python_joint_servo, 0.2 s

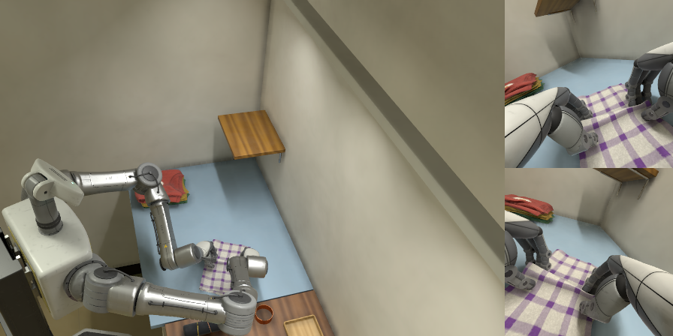R joints 68 61 -94 101 87 -18 17, 650 -195 819, -15 25 -96, 78 63 4, 15, tips 16 36 134, 25 67 135, 6 67 135, -11 64 131. L joints 79 10 -101 99 42 -98 165, 573 -112 820, 24 -17 -96, -70 -71 -5, 14, tips 16 -37 134, 25 -67 135, 6 -68 135, -11 -65 131. Torso joints 716. Base. Camera -132 -1042 2435, 50 54 -68, 77 -63 7
right.servo_j([1.189, 1.072, -1.634, 1.756, 1.515, -0.311, 0.294])
right.gripper.move(0.015)
right.move_thumb(0.016, 0.036, 0.134)
right.move_index(0.025, 0.067, 0.135)
right.move_middle(0.006, 0.067, 0.135)
right.move_ring(-0.011, 0.064, 0.131)
left.servo_j([1.371, 0.167, -1.764, 1.725, 0.742, -1.718, 2.881])
left.gripper.move(0.014)
left.move_thumb(0.016, -0.037, 0.134)
left.move_index(0.025, -0.067, 0.135)
left.move_middle(0.006, -0.068, 0.135)
left.move_ring(-0.011, -0.065, 0.131)
torso.move(0.716)
base.move(0.000, 0.000, 0.000)

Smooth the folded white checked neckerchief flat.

right.servo_j([1.187, 1.069, -1.634, 1.752, 1.526, -0.313, 0.286])
right.gripper.move(0.016)
right.move_thumb(0.016, 0.034, 0.134)
right.move_index(0.025, 0.068, 0.135)
right.move_middle(0.006, 0.068, 0.135)
right.move_ring(-0.011, 0.065, 0.131)
left.servo_j([1.366, 0.165, -1.766, 1.722, 0.738, -1.712, 2.886])
left.gripper.move(0.016)
left.move_thumb(0.016, -0.035, 0.134)
left.move_index(0.025, -0.068, 0.135)
left.move_middle(0.006, -0.069, 0.135)
